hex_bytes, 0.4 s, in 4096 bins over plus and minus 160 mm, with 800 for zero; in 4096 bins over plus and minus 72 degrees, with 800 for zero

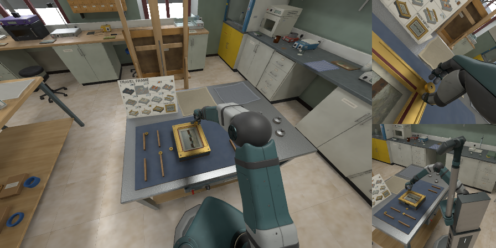R 84 684 583, 5 100 5, -25 -4 97, 34, tips 16 22 124, 24 72 125, 6 71 125. Base. Head 36 51. Camera 776, 0 78 63, 100 0 0

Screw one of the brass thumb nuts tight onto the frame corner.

8157FB7F87B76665E2A4C800800800800800800800800800800800800800800
